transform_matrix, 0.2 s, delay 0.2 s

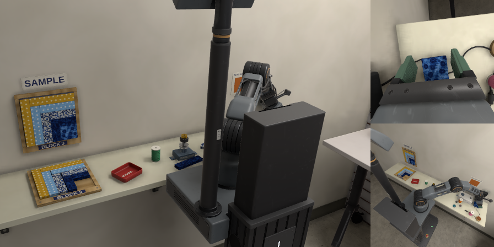R 428 -556 931, 4 -57 -82, -100 -8 0, 73. Base. Camera -866 728 1697, 78 -45 -42, -48 -87 4
matrix: 0.067 -0.997 0.043 0.428 -0.819 -0.080 -0.568 -0.556 0.569 0.002 -0.822 0.931; gripper: 0.073
base: 0.000 0.000 0.000

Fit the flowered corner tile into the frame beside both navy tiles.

matrix: 0.066 -0.997 0.043 0.428 -0.820 -0.079 -0.568 -0.556 0.569 0.002 -0.822 0.922
